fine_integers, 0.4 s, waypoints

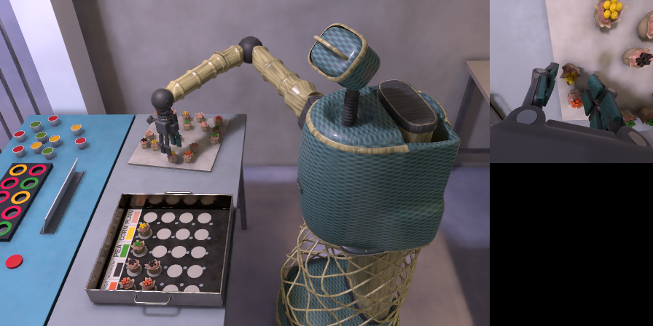R 631 -444 92, 1 0 -100, -66 -75 -1, 54. Base. Camera 530 1080 1261, -10 -75 -65, -98 18 -5
63066,-44424,9192,-29297,11141,-163,5416,0,0,0

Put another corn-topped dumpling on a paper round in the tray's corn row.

63129,-44383,4119,-29296,11151,-165,5416,-1,1,-1
